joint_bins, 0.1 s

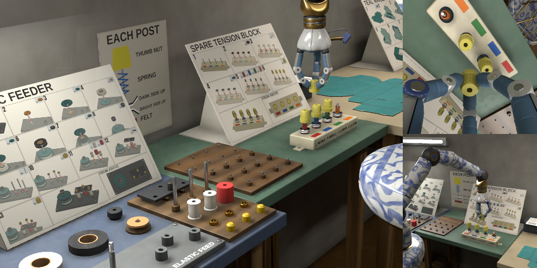R joints 32 36 -13 85 9 61 -144, 451 -342 151, -1 1 -100, -11 99 1, 18, tips 0 -18 146, 16 8 146, -14 8 146. Torso joints 521. Base. Camera -34 1266 582, 44 -84 -32, -89 -45 -4

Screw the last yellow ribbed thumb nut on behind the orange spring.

135 132 125 119 130 133 106 7 128 128 128 128 128 128 128 128 128 128 128 128 128
